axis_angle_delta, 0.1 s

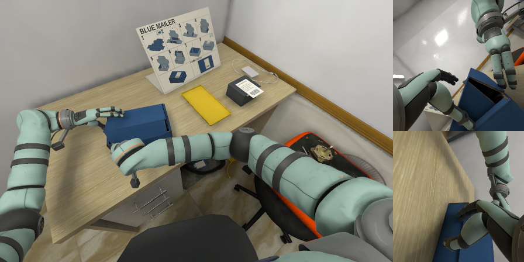R 445 145 64, 45 -21 -87, 43 91 0, 52, tips 13 7 104, 18 72 105, 3 71 105. L 540 189 114, 11 -65 -76, -10 75 -66, 81, tips 5 10 101, 17 -89 104, 3 -90 105. Base. Head -12 47. Camera 145 -16 573, 55 -14 -82, -20 -98 3

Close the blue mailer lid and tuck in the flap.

right position: 0.3 0.0 -0.9; rotation: -0.43 -0.90 0.00 6.7; gripper: 5.3; thumb: 0.0 0.0 0.0; index: 0.0 0.0 0.0; middle: -0.1 0.2 0.0
left position: -0.1 -0.2 -0.9; rotation: -0.90 0.42 0.09 1.8; thumb: 0.9 0.4 -0.1; index: 0.1 0.0 0.1; middle: -0.1 0.0 0.0
base: 0.0 0.0 0.0
